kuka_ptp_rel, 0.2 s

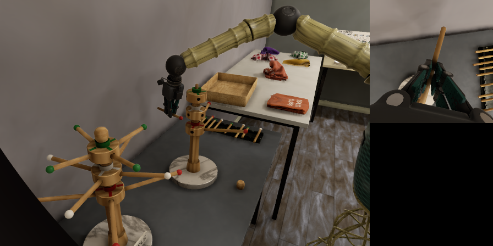R joints 113 10 49 71 -66 -63 71, 939 -11 229, 19 -8 -98, -36 -93 0, 10. Torso joints 619. Camera 330 903 756, 44 -76 -47, -86 -51 2

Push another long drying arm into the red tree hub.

PTP_REL {A1 0.23, A2 -5.84, A3 -0.39, A4 -5.15, A5 4.22, A6 -4.19, A7 13.77}
GRIP(0.5)
